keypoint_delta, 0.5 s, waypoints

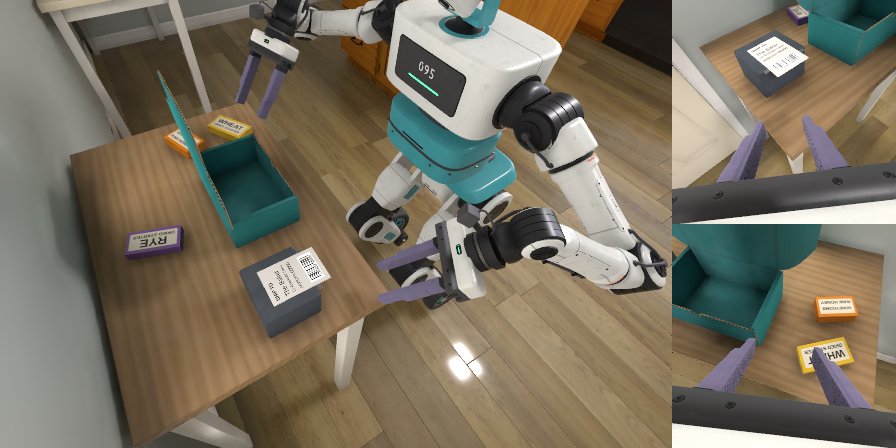R -201 530 760, -42 78 -47, -68 7 73, 86. L 105 575 296, -75 66 3, 4 0 100, 56. Base. Camera 644, 2 80 60, 100 -2 0

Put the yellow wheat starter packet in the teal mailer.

R495490470411517563523504618 L352378573559543510543543512
